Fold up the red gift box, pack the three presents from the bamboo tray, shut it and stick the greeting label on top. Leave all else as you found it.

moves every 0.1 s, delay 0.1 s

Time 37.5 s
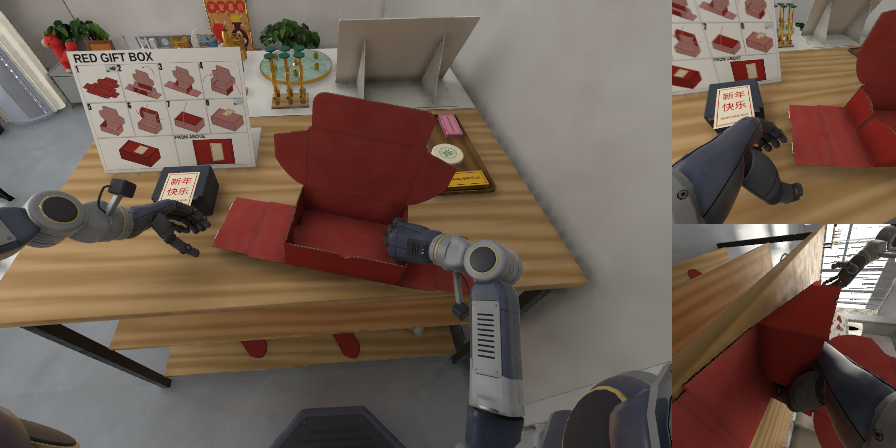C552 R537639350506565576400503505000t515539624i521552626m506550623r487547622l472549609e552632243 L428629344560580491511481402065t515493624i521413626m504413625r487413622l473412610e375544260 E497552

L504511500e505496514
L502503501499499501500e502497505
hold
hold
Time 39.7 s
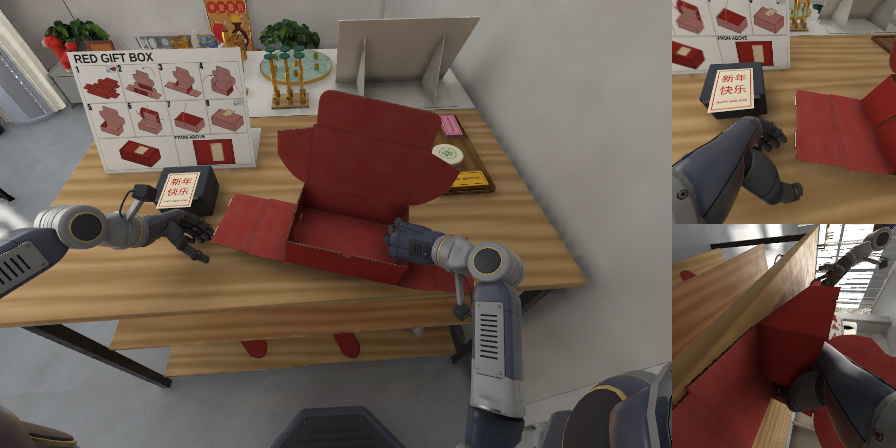C552 R537640350503565576400500505000t515539624i521552626m506550623r487547621l472549609e552632243 L430635344559580491519475405065t515493624i521413626m504413625r487413622l473412610e374572253 E497552

L516505497e503514500
R501510500501500499500 L522502497
R500510500500500498500 L524496497501501500500
R499509500500499495500 L520485497503504500500
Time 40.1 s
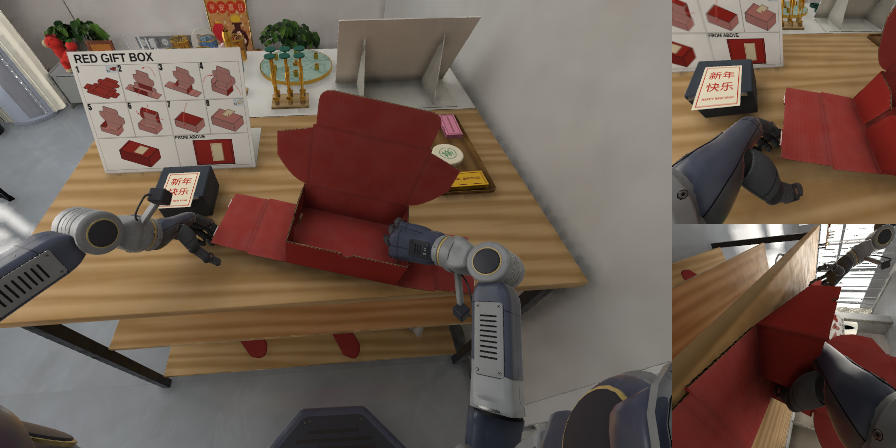C552 R537640350505565576400501506000t515539624i521552626m506550623r487547622l472549609e552632243 L437636343559580491519475405065t515493624i521413626m504413625r487413622l473412610e375576253 E497552

R499509500500499492500 L517475498506508499500
R498509500499499490500 L520468501511516499500
R498509500499499490500 L525467503516523499500e502506502
R498509500499500491500 L527472504520526498500e505517502
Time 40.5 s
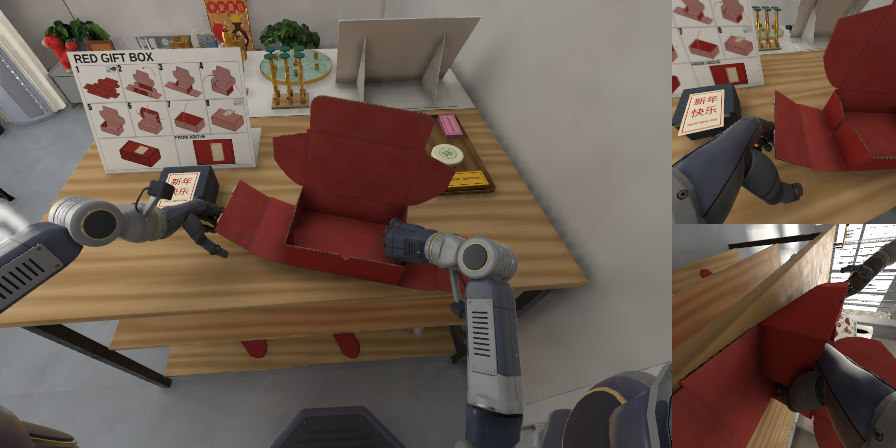C552 R536640350513565575401514504000t516539624i521552626m506549623r488545621l472549609e553632245 L446623343558581491497491400065t515493624i521413626m504413625r487413622l473412610e375576254 E497552

R499508501499500493500m499493497r501498499 L526480504522527498500
R499508501500499495500 L525489503524527498500
L524495503524526498500
Ri497475488r500499500 L521499503521523498500i501498500
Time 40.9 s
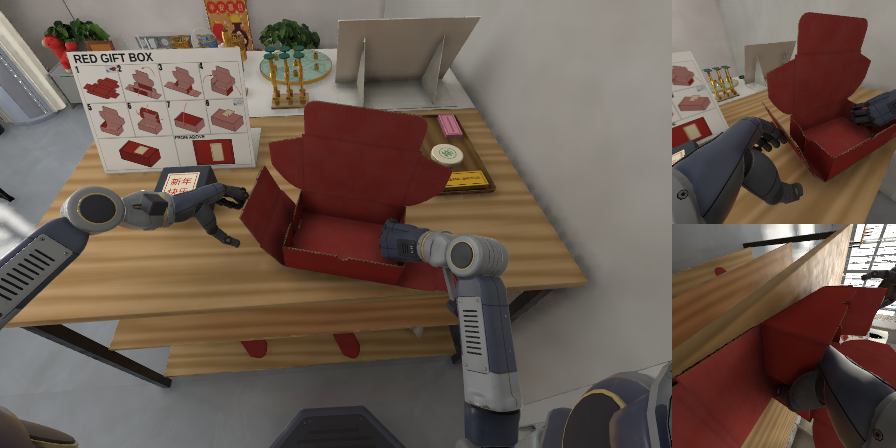C552 R536640350517564575402521504000t516539624i521552626m505549623r488545620l472549609e554632246 L457617345558581495459525412064t515493624i521415626m504413625r487413622l473412610e381591256 E497552

L517500502517519498500
L510500501510511499500
Li500498499
hold
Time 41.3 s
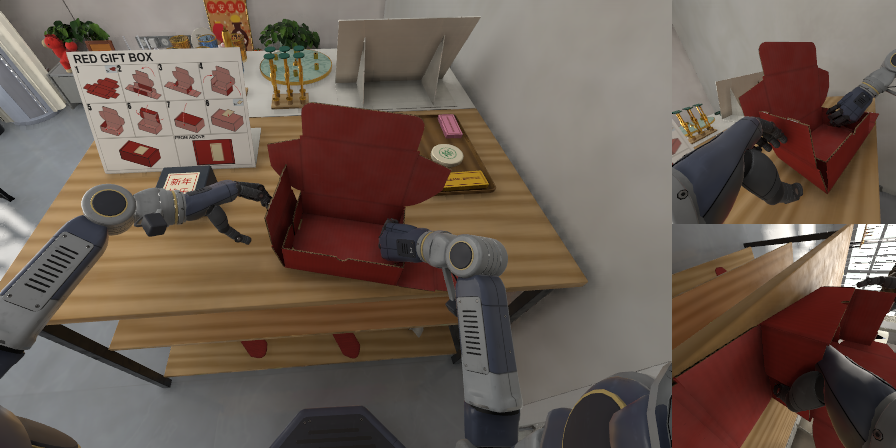C552 R535640350517564575402521504000t516539624i522552626m505549623r488545621l472549609e554632246 L461617346559581498445539426065t515493624i521414625m504413625r487413622l473412610e386598258 E497552

hold
hold
L502500500501501500500i501498500
L508502503506509499500e506505509
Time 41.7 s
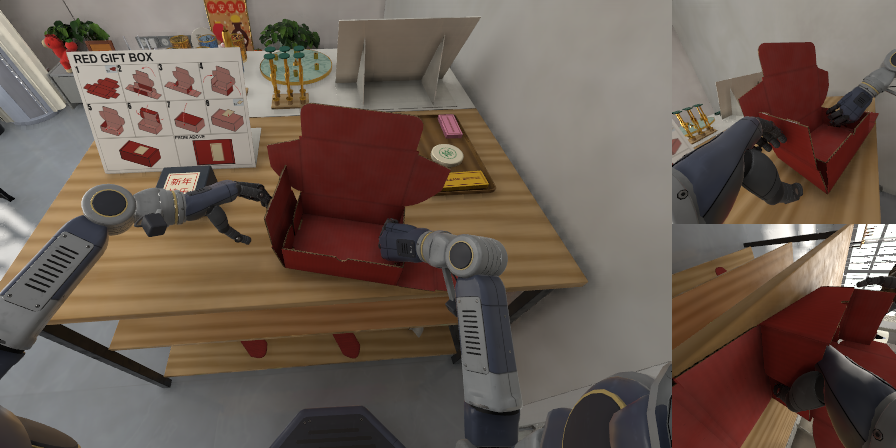C552 R535640350517564575402521504000t516539624i522552626m505549623r488545621l472549609e554632246 L461617346559581498445539426065t515493624i521413625m504413625r487413622l473412610e386598258 E497552

Rt503535481r500500499 L514505506513517498500i501498501e513510520
L519507509518524498500
R502508500 L522509510520528498500t500499500i500501501r500502500l499501500
L524510511522529498500t500493500i499505500m500502500
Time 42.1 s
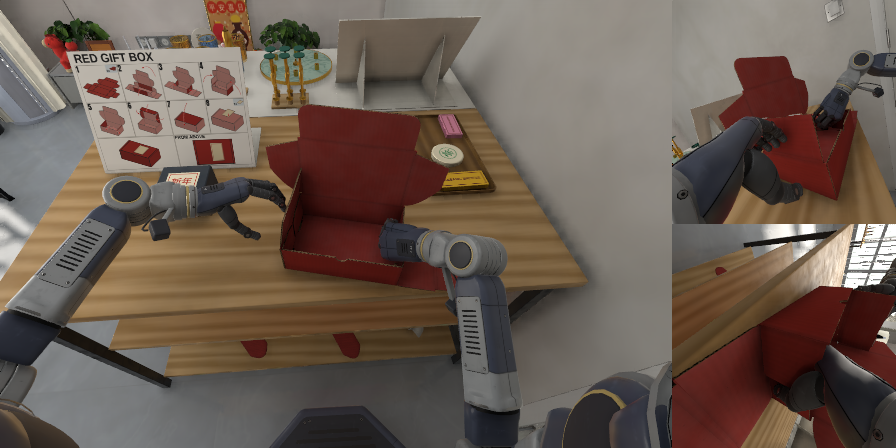C552 R535640350517564575402521505000t516539624i522552626m505549623r488545620l472549609e554632246 L467619349561579498429553454065t515493624i522413626m504413625r487413622l473412610e391601266 E497552

L524511510522529498500t501484499i499508499m500504499r500502500e526495544
Rt502535481r500500501 L524512510522528499500t501476497i499511499m500507499e526488545
L523512510520525502500t500501500i500499500m500503500r500503500
L518511507514517510500l500503499
